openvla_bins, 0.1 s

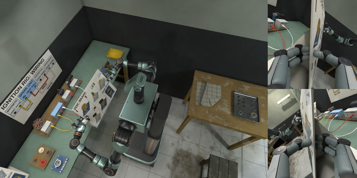R -264 -75 1490, -55 77 -31, -68 -20 71, 0, tips 0 -10 129, 12 7 131, -12 7 130. L -396 219 1314, 15 -77 62, 86 -20 -47, 0, tips 0 10 129, 12 -7 130, -12 -7 130. Base. Camera 1433, -1 -52 -85

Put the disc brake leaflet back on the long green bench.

128 131 133 128 128 128 0 128 128 128 128 128 128 128 128 128 129 131 133 128 128 128 0 128 128 128 128 128 128 128 128 128 128 128 128
